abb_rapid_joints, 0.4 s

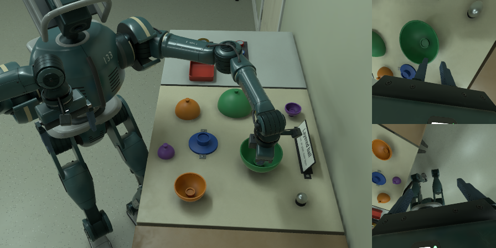R joints 135 46 -98 119 -51 97 -107, 314 -160 338, 0 0 -100, 0 -100 0, 110. L joints 95 32 -98 56 -89 103 -111, 563 312 147, -20 19 -96, 68 -68 -28, 31. Torso joints 360. Base. Camera 1031 -317 1039, -57 42 -70, 61 80 -2
T_ROB_R: MoveAbsJ [135.2,46.1,-97.7,118.8,-50.6,97.0,-106.9], vmax, fine, tool0;
T_ROB_R: g_MoveTo 110.0;
T_ROB_L: MoveAbsJ [95.0,32.1,-98.1,56.5,-88.8,102.9,-111.2], vmax, fine, tool0;
T_ROB_L: g_MoveTo 30.5;
Set_torso [360.4];
Set_base [0.0,0.0,0.0];

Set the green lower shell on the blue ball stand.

T_ROB_L: MoveAbsJ [92.2,31.0,-99.1,51.7,-90.0,100.8,-110.4], vmax, fine, tool0;
Set_base [-0.3,-0.1,0.0];
